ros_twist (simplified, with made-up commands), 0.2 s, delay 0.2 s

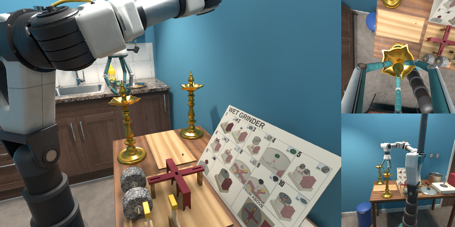R 365 -85 332, -1 0 -100, -95 -30 1, 41, tips 0 -27 199, 23 14 200, -23 13 200. Base. Camera -297 -559 509, 87 34 -35, 34 -94 -5

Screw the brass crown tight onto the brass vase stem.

twist: {linear: {x: -0.002, y: 0.000, z: 0.000}, angular: {x: 0.05, y: -0.01, z: 1.97}}
gripper: {position: 0.041}
thumb: {thumb_x: 0.000, thumb_y: 0.000, thumb_z: 0.000}
index: {index_x: 0.000, index_y: 0.000, index_z: 0.000}
middle: {middle_x: 0.000, middle_y: 0.000, middle_z: 0.000}
cmd_vel: {linear: {x: 0.000, y: 0.000}, angular: {z: 0.00}}
